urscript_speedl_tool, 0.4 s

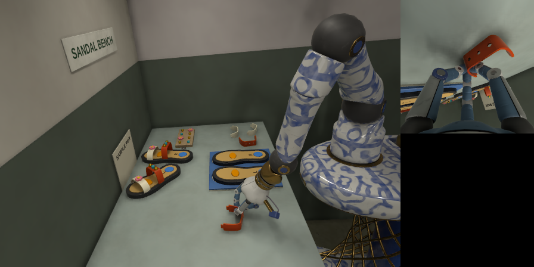R 73 612 663, -47 85 25, -88 -46 -9, 0, tips 0 -7 146, 9 5 147, -7 3 146. Base. Camera 638, -4 44 90, 100 9 0

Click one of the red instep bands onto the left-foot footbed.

speedl(in_tool([-0.109, 0.021, -0.062, 0.58, 0.12, -0.20]), a=5)
rq_move(243)
set_thumb([0.000, 0.000, 0.000])
set_index([0.000, 0.000, 0.000])
set_middle([0.000, 0.000, 0.000])
set_base([0.000, 0.000, 0.000])
